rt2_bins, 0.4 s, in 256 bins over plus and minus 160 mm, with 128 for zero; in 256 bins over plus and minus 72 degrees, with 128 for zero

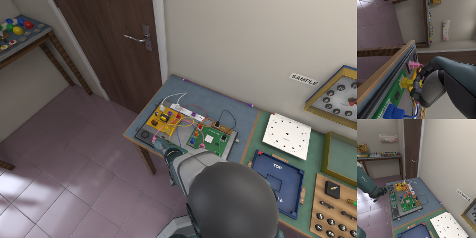R -20 553 37, 38 53 -76, -74 67 10, 0, tips 17 40 104, 20 51 105, 6 43 68. Base. Head 77 58. Camera -44 237 743, 11 51 -85, 98 -22 0

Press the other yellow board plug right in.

0 127 128 138 128 128 128 227 128 119 130 126 139 130 128 127 129 128 128 128 128 128
